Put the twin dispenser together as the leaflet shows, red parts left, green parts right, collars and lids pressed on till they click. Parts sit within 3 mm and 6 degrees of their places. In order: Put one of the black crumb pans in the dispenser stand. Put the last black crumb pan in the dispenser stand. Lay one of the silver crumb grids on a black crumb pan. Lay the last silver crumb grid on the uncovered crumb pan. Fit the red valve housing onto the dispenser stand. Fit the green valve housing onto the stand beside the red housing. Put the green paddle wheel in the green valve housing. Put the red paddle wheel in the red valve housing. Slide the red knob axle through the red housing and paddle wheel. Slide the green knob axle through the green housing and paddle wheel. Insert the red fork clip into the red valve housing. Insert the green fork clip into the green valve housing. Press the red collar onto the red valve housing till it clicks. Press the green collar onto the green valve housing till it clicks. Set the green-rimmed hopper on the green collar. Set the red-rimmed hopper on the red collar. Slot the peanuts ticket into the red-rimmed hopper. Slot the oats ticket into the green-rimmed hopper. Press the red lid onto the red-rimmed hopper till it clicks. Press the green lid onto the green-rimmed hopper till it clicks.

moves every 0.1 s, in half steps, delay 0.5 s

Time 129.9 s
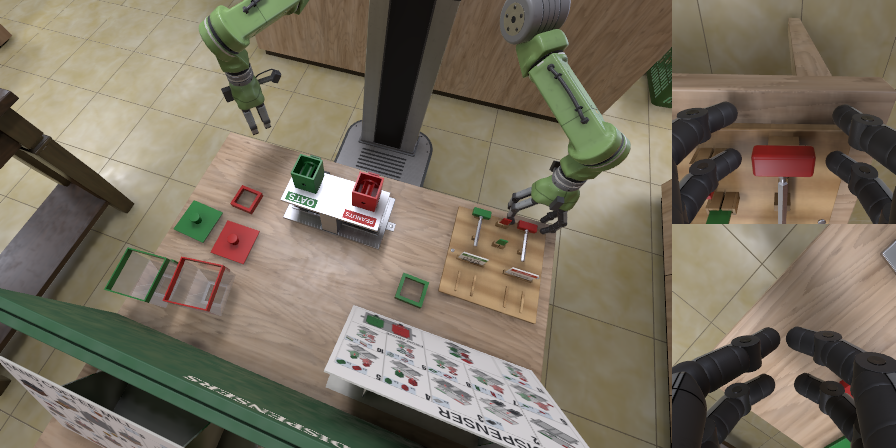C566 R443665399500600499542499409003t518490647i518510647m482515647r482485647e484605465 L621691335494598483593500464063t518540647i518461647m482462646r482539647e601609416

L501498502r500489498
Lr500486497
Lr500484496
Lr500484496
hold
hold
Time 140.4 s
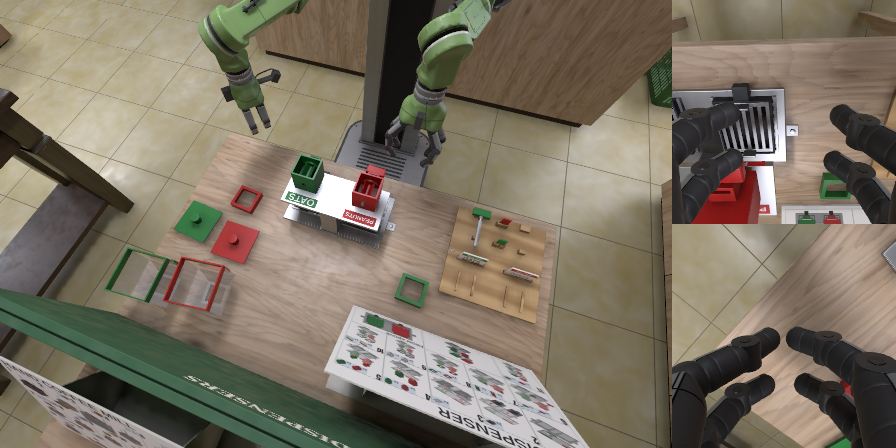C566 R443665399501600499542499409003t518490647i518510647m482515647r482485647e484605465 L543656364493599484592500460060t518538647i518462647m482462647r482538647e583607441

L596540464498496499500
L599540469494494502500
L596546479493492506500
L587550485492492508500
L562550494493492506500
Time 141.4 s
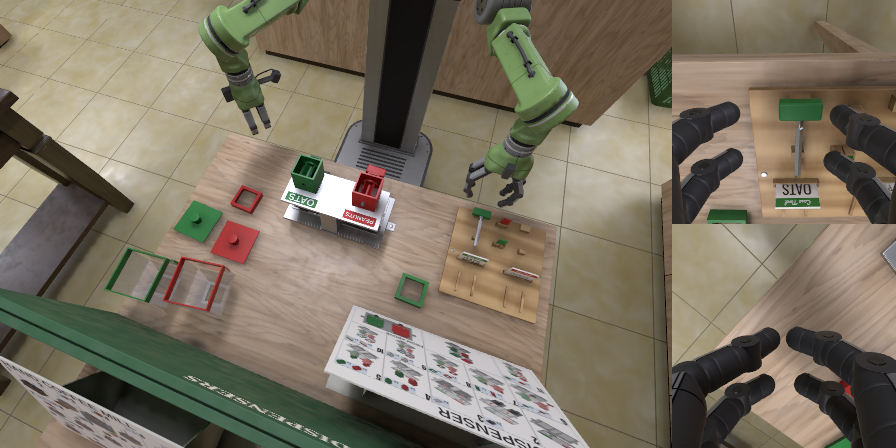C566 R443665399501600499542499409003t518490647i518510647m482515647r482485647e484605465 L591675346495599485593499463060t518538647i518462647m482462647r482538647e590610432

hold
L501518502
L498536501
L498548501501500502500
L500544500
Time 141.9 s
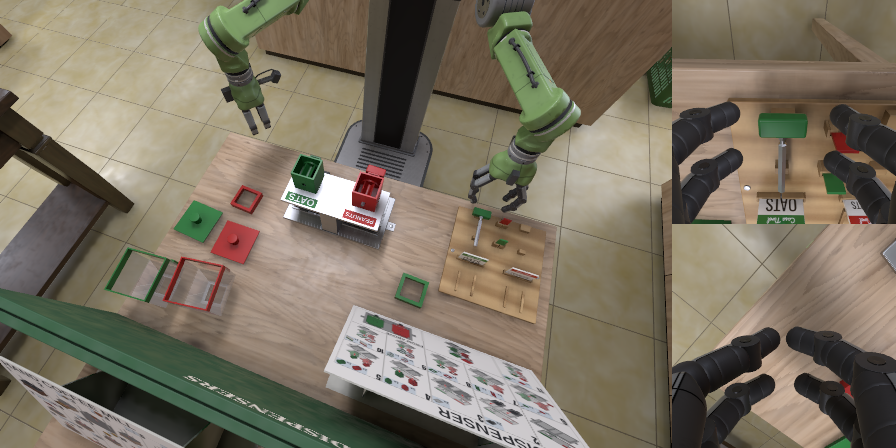C566 R443666399501600499542499409003t518490647i518510647m482515647r482485647e484605465 L594680345494598483593499464060t518538647i518462647m482462647r482538647e591612432

L501534502
L501520502
hold
hold
hold
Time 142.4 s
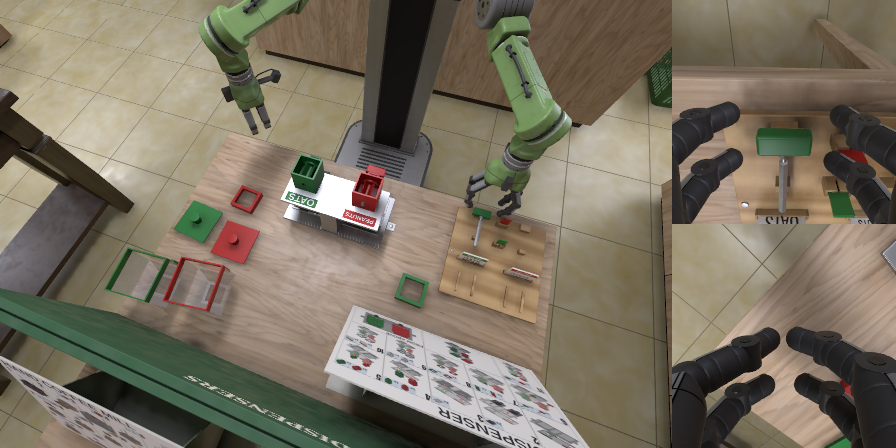C566 R443665399501600499542499409003t518490647i518510647m482515647r482485647e484605465 L593687345494599484593500464060t518538647i518462647m482462647r482538647e591612431

hold
hold
hold
L498498501
hold
hold
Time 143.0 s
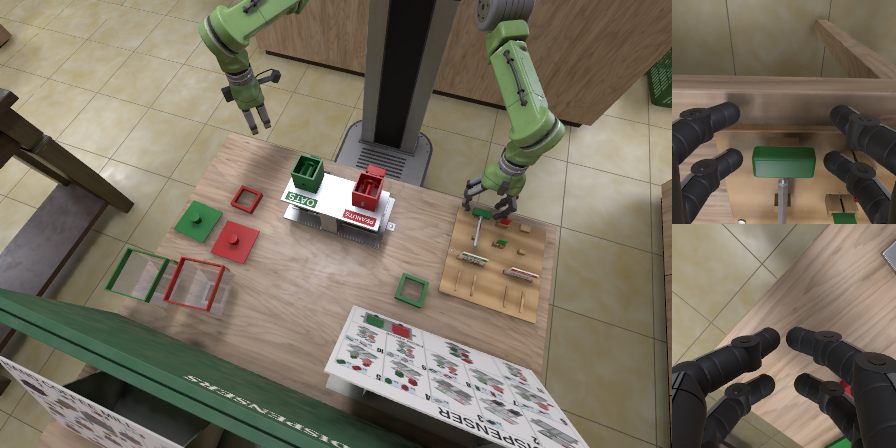C566 R443665399501600499542499409003t518490647i518510647m482515647r482485647e484605465 L593691345494598484593500464060t518538647i518462647m482462647r482538647e591613431

hold
Lm500512500r500488500
hold
Lr500490500
hold
Lm500507499r500493499
Lm500510498r500490499
Lm500513497r500488498
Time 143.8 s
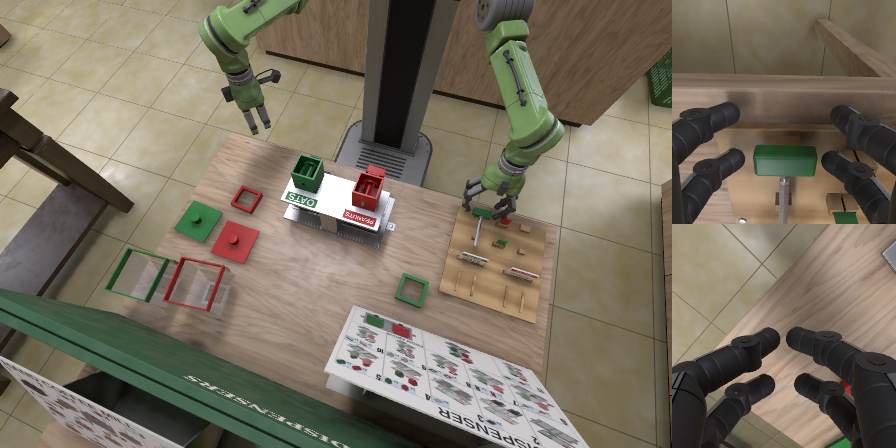C566 R443665399501600499542499409003t518490647i518510647m482515647r482485647e484605465 L593691345494598484593500464060t518538647i518462647m482467647r482533647e591613431

Lm500515496r500485497
Lm500516496r500484496
Lm500517495r500483495
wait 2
L501490502
L501480502
L501466502
L501456504
L501452502
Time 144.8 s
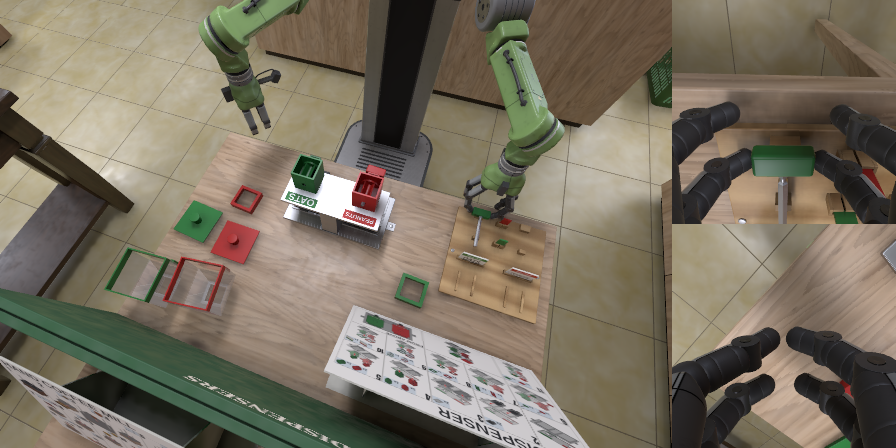C566 R443665399501600499542499409003t518490647i518510647m482515647r482485647e484605465 L593691345494598484593500464060t518538647i518462647m482471647r482528647e591613431

L501460502
L500476500
hold
hold
hold
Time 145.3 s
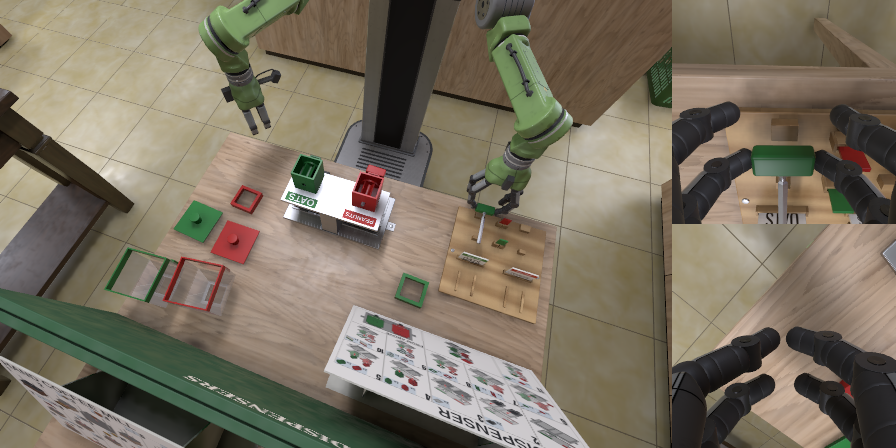C566 R443665399501600500542499409003t518490647i518510647m482515647r482485647e484605465 L593684345494598483593500464060t518538647i518462647m482471647r482528647e591612432

hold
hold
L501498504
hold
hold
hold
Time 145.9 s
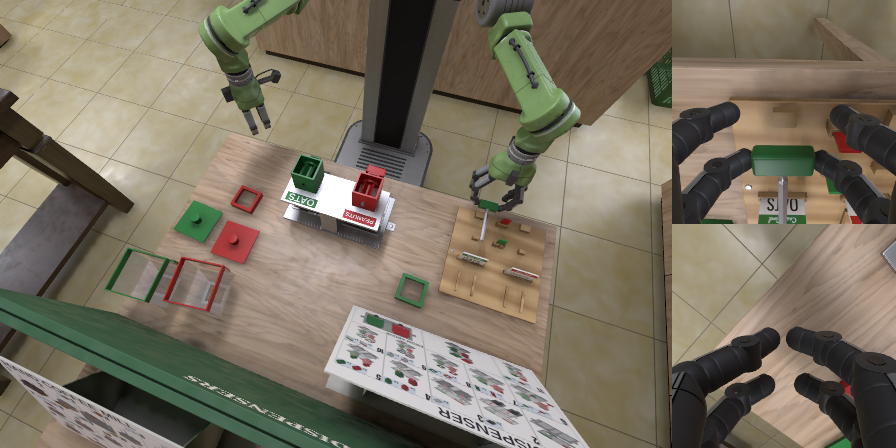C566 R443665399501600500542499409003t518490647i518510647m482515647r482485647e484605465 L593680345494598484593500464060t518538647i518462647m482471647r482528647e591611432

L476496512501498498500e494506510
L449494526501494498500e489506520
L421492538503492497500e485504529
L406488544505490497500e484500527
L399490550505490495500
L400492553505492495500
L402496559503496497500
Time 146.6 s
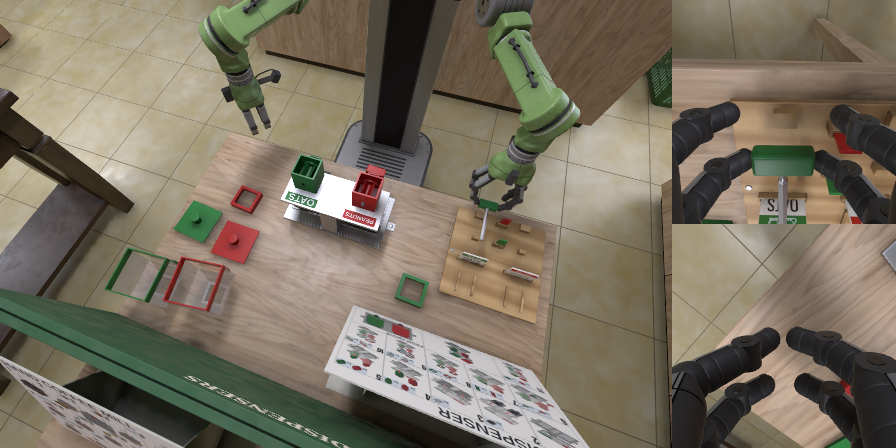C566 R443666399500600500542499409003t518490647i518510647m482515647r482485647e484605465 L590680347495599484594499465060t518538647i518462647m482471647r482528647e590612435

L403498563499500498500
L407498570496504499500
L412496575494508500500
L415492576494508502500
L416488574497508503500
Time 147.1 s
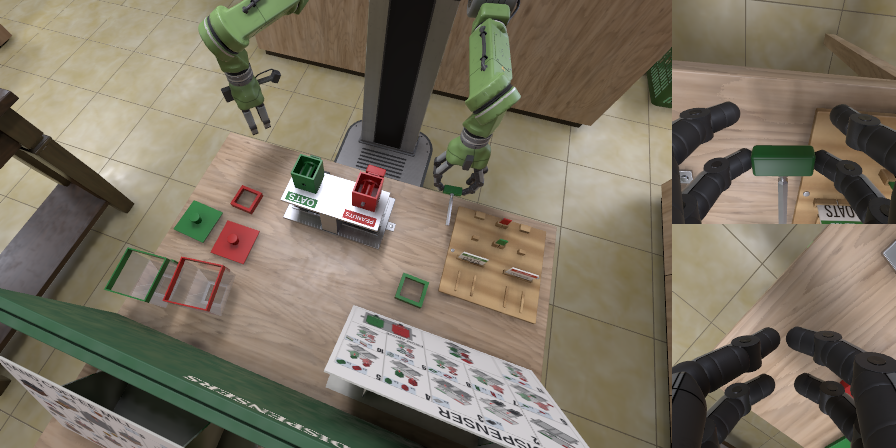C566 R443666399501600500542499409003t518490647i518510647m482515647r482485647e484605465 L567677359501599487596496473060t518538647i518462647m482472647r482528647e586612442

L413480571497508503500
L410476567497508505500
L410472565500506506500
L409468562500504506500
L406466558502504506500
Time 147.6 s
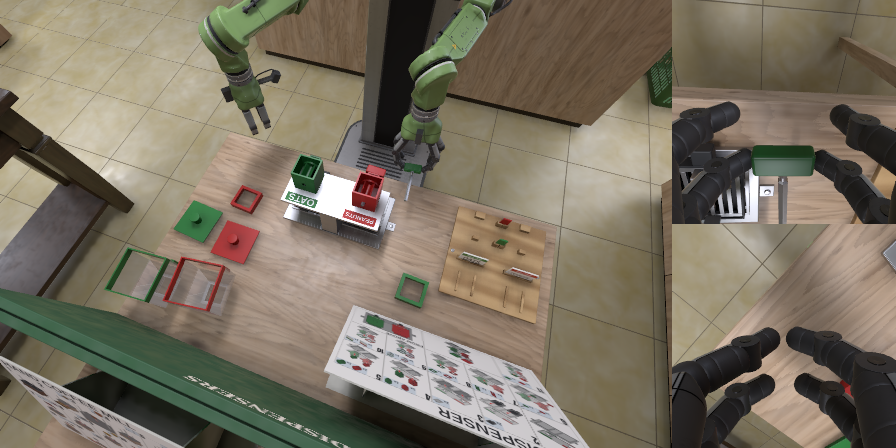C566 R443665399501600500542499409003t518490647i518510647m482515647r482485647e484605465 L546677375503599483595492470060t518538647i518462647m482471647r482528647e588612449

L402466553502504506500
L400466543502504508500
L404468530502502508500
L424474504
L448482485502502506500
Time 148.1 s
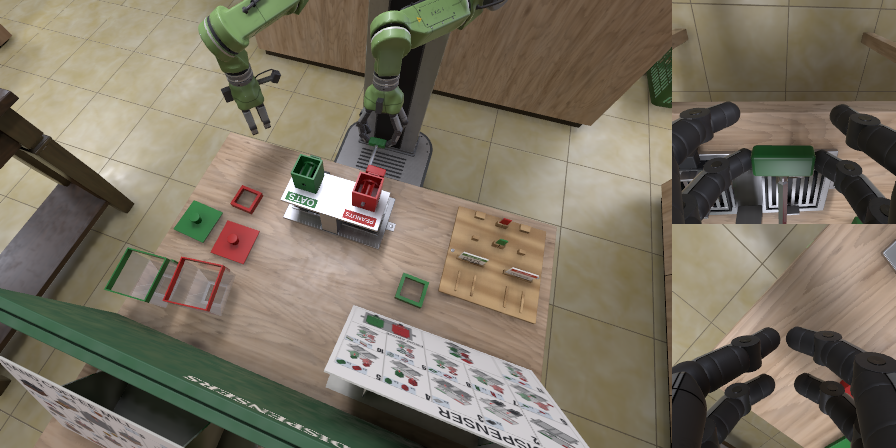C566 R443666399501600500542499409003t518490647i518510647m482515647r482485647e484605464 L521670393499598480593494465060t518538647i518462647m482472647r482528647e585610448

L475492484
hold
hold
hold
hold
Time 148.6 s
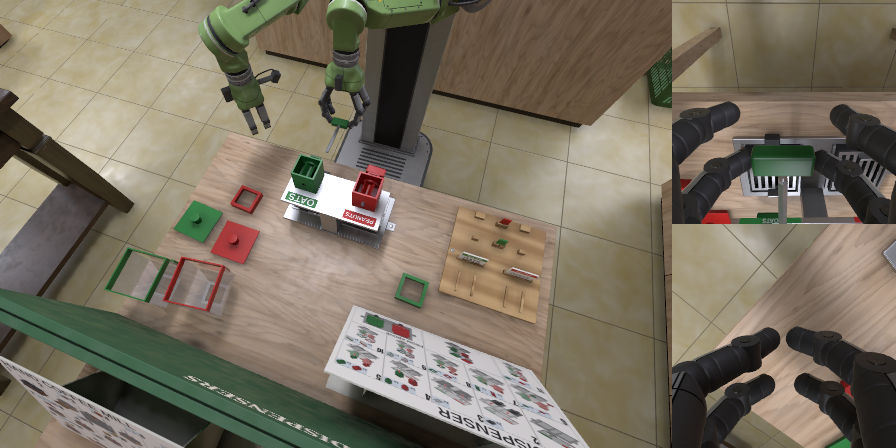C566 R443666399501600499542499409003t518490647i518510647m482515647r482485647e484605464 L499663400494598481593498463060t518538647i518462647m482472647r482528647e573607443

hold
L502500499
hold
hold
hold
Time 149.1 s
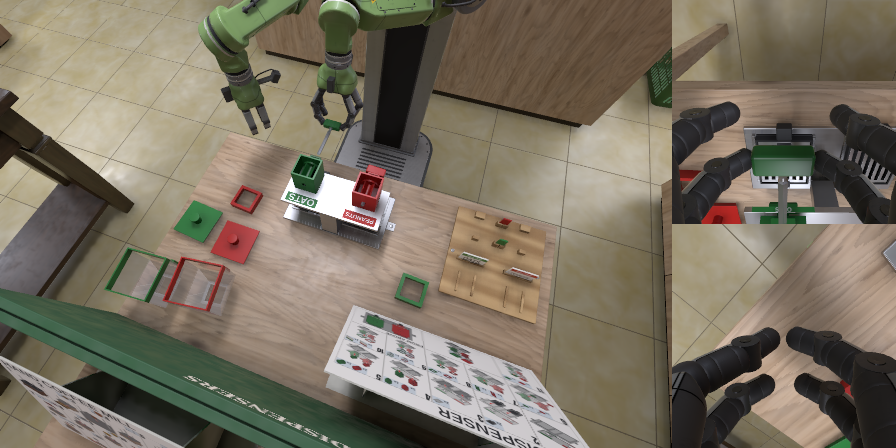C566 R443665399501600499542499409003t518490647i518510647m482515647r482485647e484605465 L496662398492598482593500462060t518538647i518462647m482472647r482528647e570606442

L502496499500498500500
L499494496
L498496494
L498498492
L497498490
L497498488
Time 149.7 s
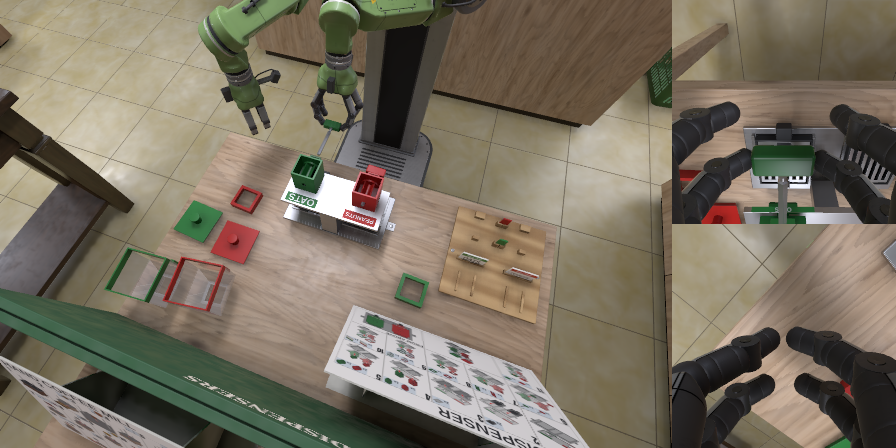C566 R443666399501600499542499409003t518490647i518510647m482515647r482485647e484605465 L496662398492598482593500462060t518538647i518462647m482472647r482528647e570607442

L497498488
L497498490
L498498494
hold
hold
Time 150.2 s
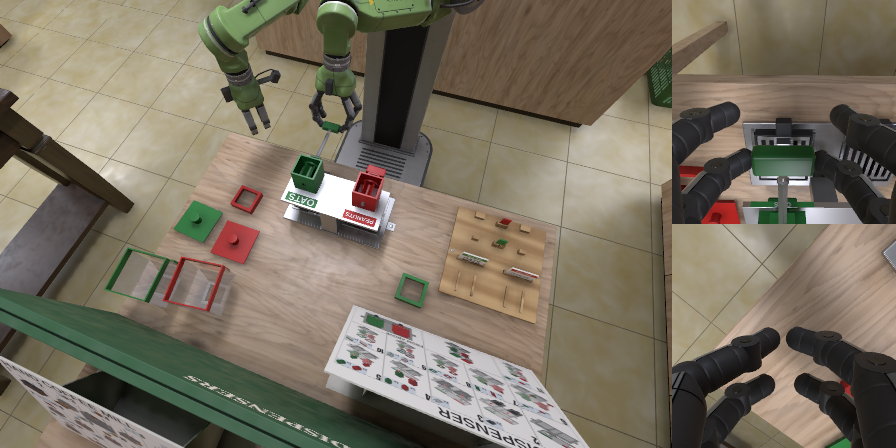C566 R443666399501600499542499409003t518490647i518510647m482515647r482485647e484605465 L495662395493598482593500463060t518538647i518462647m482472647r482528647e569606441

hold
L501498496
L499498490
L495498483
L495498481
Re499498498 L492498477e484504486
